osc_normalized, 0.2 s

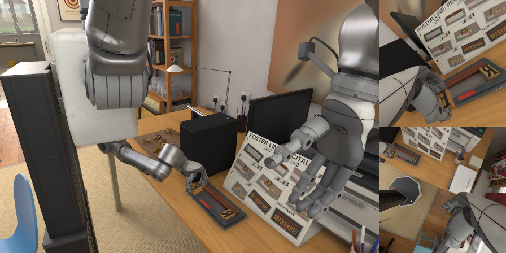R 278 -504 526, -79 1 -61, 61 0 -79, 104, tips 9 -10 133, 25 112 135, 7 113 135, -11 113 131. L 374 58 90, 6 3 -100, -94 -34 -6, 46, tips 13 -18 134, 25 -81 135, 7 -81 135, -11 -46 60. Base. Camera 30 -735 750, 34 85 -40, 93 -37 0

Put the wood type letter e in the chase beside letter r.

[0.000, 0.000, 0.000, 0.000, 0.000, 0.000, -1.00, 0.000, 0.000, 0.000, 0.000, 0.000, 0.000, 0.000, 0.000, 0.000, 0.000, 0.000, 0.000, 0.167, -0.244, -0.005, 0.004, -0.006, -0.091, 0.39, -0.003, 0.006, 0.000, 0.000, 0.000, 0.000, 0.000, 0.000, 0.000, 0.000, 0.000, 0.000, 0.000, 0.000, 0.000]
